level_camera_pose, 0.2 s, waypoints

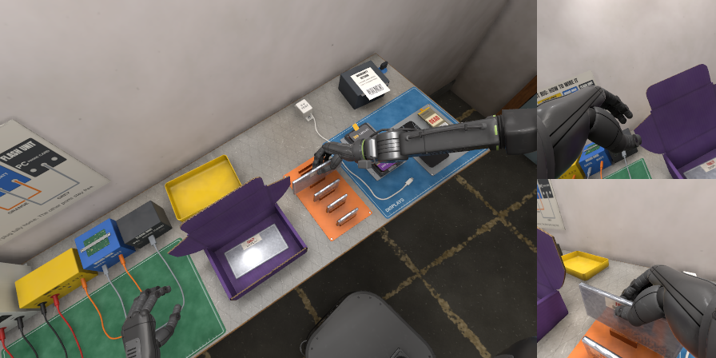R 59 709 339, -57 74 -35, -61 -10 78, 3, tips 13 31 104, 17 47 105, 3 45 105, -11 43 103, -23 42 91. L -245 537 0, 12 78 61, 46 50 -73, 27, tips 13 -20 105, 18 -59 106, 3 -59 105, -10 -60 102, -23 -62 92. Base. Camera 808, -10 91 40, 99 11 0
R515677335443574465439490578003t500500500i500500500m500500500r500500500l500500500 L439634250512578561546550427027t500500500i500500500m500500500r500500500l500500500 B500500500

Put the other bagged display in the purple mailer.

R517665333444574464439491579000t501521491i500488495m500494497r501496498 Lm500500501
